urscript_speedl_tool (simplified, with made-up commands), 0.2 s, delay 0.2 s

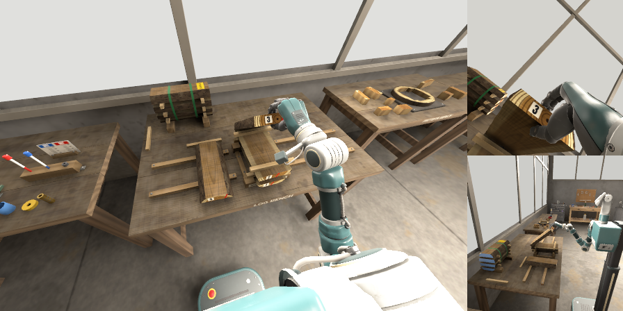R 131 311 444, -25 56 79, -25 -83 50, 28, tips 20 7 125, 22 51 123, 5 49 122, -11 43 56, -22 42 50. Base. Head -15 50. Camera 649, 0 77 64, 100 0 0

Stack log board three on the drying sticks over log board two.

speedl(in_tool([0.024, -0.182, -0.033, -0.64, -0.08, -0.02]), a=5)
rq_move(222)
set_thumb([0.000, 0.000, 0.000])
set_index([0.000, 0.000, 0.000])
set_middle([0.000, 0.000, 0.000])
set_ring([0.000, 0.000, 0.000])
set_little([0.000, 0.000, 0.000])
set_base([0.000, 0.000, 0.00])
set_head([0.00, 0.00])
